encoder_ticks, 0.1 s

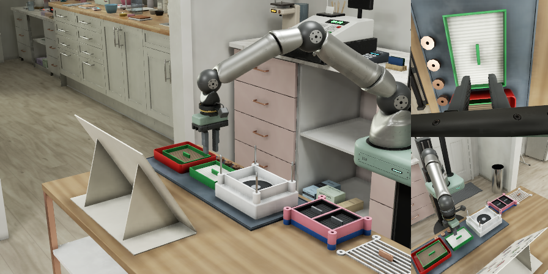R joints 26 48 11 67 -8 65 -105, 650 -222 105, 0 0 -100, 100 0 0, 26. Torso joints 467. Base. Camera 1654 1273 771, -52 -79 -33, -83 56 -2
2344,2595,2171,2813,1952,2791,850,26,467,0,0,2048

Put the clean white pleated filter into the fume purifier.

2337,2600,2170,2829,1950,2770,860,26,467,0,0,2048
